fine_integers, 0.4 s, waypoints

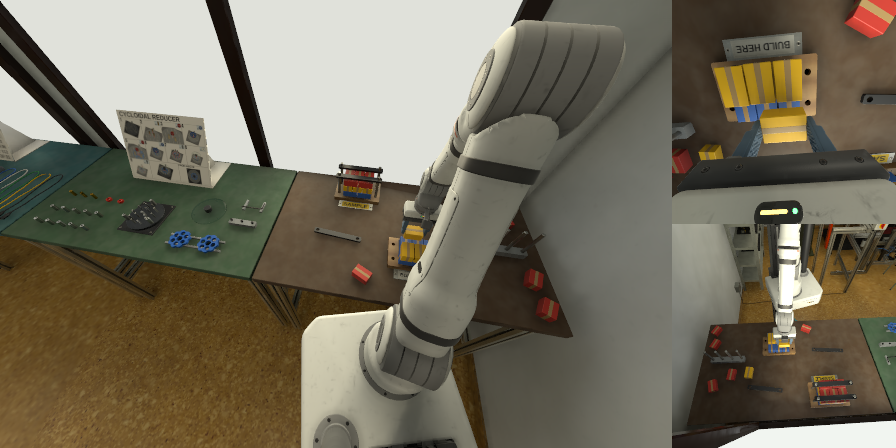R 422 -163 116, 0 -1 -100, 26 97 -1, 59. Base. Camera -3 144 741, 61 -5 -79, -9 -100 0
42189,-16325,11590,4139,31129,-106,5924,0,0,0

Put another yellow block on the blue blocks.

42035,-16323,8461,4134,31140,-100,4937,2,0,0
